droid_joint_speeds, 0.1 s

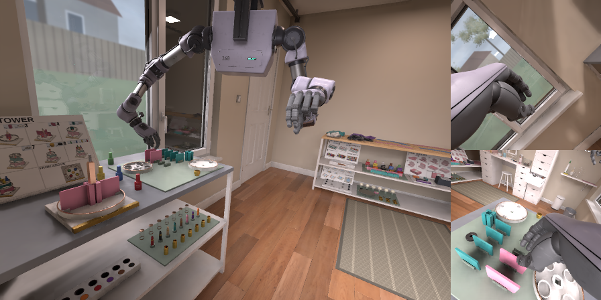R joints -41 62 101 103 -67 -88, 116 -425 110, -33 9 -94, 16 99 4, 18, tips 15 30 125, 22 64 125, 5 63 125, -11 40 66, -27 38 59. L joints -8 17 128 30 -47 -20, 501 260 332, 56 -10 -82, -73 42 -55, 16, tips 15 -31 125, 22 -62 125, 5 -62 125, -11 -40 66, -27 -38 60. Torso joints 667. Base. Camera 1086 226 390, -94 -24 -24, -27 96 8

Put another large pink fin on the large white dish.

[-0.01, 0.00, 0.00, 0.00, 0.01, 0.00, 0.81, 0.000, 0.000, 0.000, 0.000, 0.000, 0.000, 0.000, 0.000, 0.000, 0.000, 0.000, 0.000, 0.000, 0.000, 0.000, -0.01, 0.00, 0.01, 0.00, 0.00, 0.00, 0.84, 0.000, 0.000, 0.000, 0.000, 0.000, 0.000, 0.000, 0.000, 0.000, 0.000, 0.000, 0.000, 0.000, 0.000, 0.000, 0.000, -0.010, 0.021, -0.13]
